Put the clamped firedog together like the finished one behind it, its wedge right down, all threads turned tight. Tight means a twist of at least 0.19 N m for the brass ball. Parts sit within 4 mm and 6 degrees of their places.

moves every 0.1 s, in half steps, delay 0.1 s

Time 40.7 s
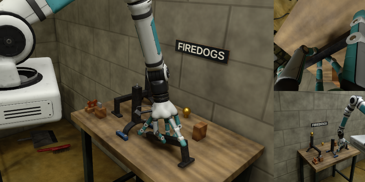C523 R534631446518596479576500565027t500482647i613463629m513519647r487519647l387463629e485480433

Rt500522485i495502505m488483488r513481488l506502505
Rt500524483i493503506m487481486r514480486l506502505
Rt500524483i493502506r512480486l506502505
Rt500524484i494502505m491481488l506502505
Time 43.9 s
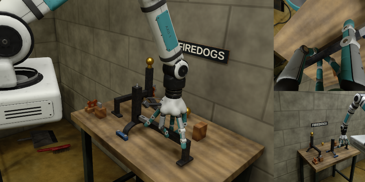C523 R536624445500600496578503562021t500482646i598468641m511516645r490516646l411471645e488475423

R488490511
R486490514
R483490518
R478490522t500527481m498480490r501478488
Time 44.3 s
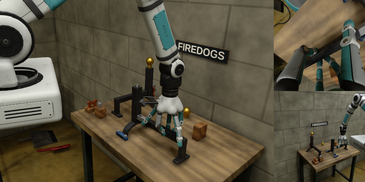C523 R533624448500600496578503562021t500482646i598468641m511516645r490516646l411471645e486474425

R476490525
R475492527
R477492528502500501500
R478492522
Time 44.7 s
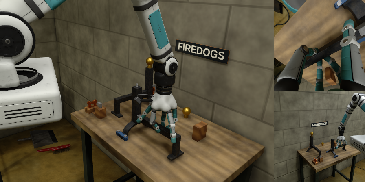C523 R528624454500600496578503562021t500482646i598468641m511516645r490516646l411471645e484474428

R482490517502500501500m499481490r500478489
R486490514
R487492513502500501500
R491492506
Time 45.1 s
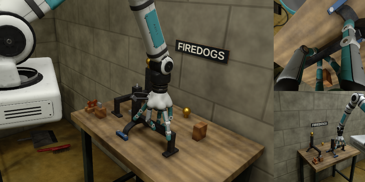C523 R525625459499600496578503562021t500482646i598468641m511516645r490516646l411471645e482474431

hold
Rt500526483m489483488r513482487
hold
hold
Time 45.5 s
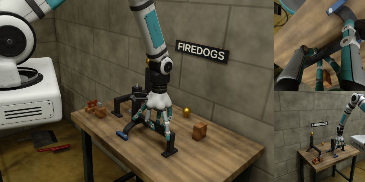C523 R524625459499600497578503562021t500483646i598468641m510517645r490517646l411471645e482474431

R497498501t500518489i501500499m493486491r508484490
Rt500500499i497501501m505502502r495501501l501500500
Rt500466507i496501502m525529508r481521507l503501501
Rt500440504i495502503m540549505r460550504l503501502
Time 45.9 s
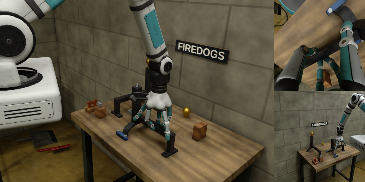C523 R524625459499600497578503562025t500480647i594469644m510518646r490518646l411471645e482474431

Rt500438498i498501500m533543501
Rt500466496i500500499m522530495r477531496
Rt500482495m512516494r487517494
R498498496
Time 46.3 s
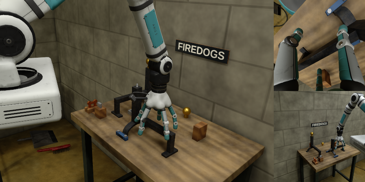C523 R524625460499600497578503562148t500416649i586472648m548567650r453565650l414472647e482474431

hold
Rt500498499
R499486497t500506499i497501498m498498499r501498499l504501499
R499468497t500510500i494502498m496495500r504495500l507502500
